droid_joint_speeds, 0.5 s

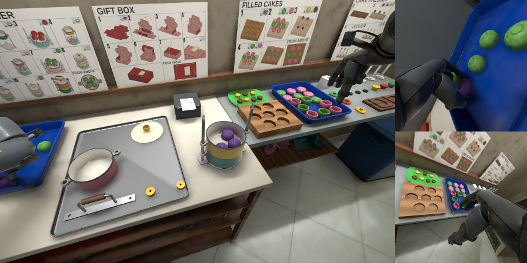R joints 77 114 -66 98 -92 70 -142, 521 -471 261, 0 0 -100, 86 -51 0, 80, tips 17 -1 124, 28 95 125, 6 95 125, -13 40 67. L joints 47 91 -69 100 53 -88 100, 492 579 23, -28 13 -95, -25 -97 -6, 32, tips 17 -13 123, 26 -79 125, 6 -43 74, -13 -40 66. Torso joints 572. Base. Head -7 43. Camera 132 -10 511, 72 -9 -69, -12 -99 0

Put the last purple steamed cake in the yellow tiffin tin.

[0.00, 0.00, 0.00, 0.00, 0.00, 0.00, 0.00, 0.17, 0.000, 0.000, 0.000, 0.000, 0.000, 0.000, 0.000, 0.000, 0.000, 0.000, 0.000, 0.000, 0.00, 0.00, 0.00, 0.00, 0.00, 0.00, 0.00, 0.77, 0.000, -0.015, 0.000, 0.000, 0.013, 0.000, 0.000, 0.000, 0.000, 0.000, 0.000, 0.000, 0.000, 0.000, 0.000, 0.000, 0.00, 0.00]
